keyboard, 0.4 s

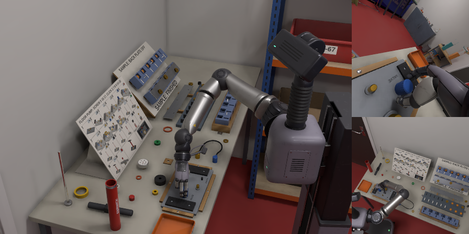R 35 1082 1200, 0 100 -1, -9 -1 -100, 46, tips 12 10 105, 20 69 105, 6 69 106, -8 34 53. Base. Camera 1126, 0 53 85, 100 0 0

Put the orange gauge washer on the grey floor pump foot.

> a3 r33 w2 q1 l1
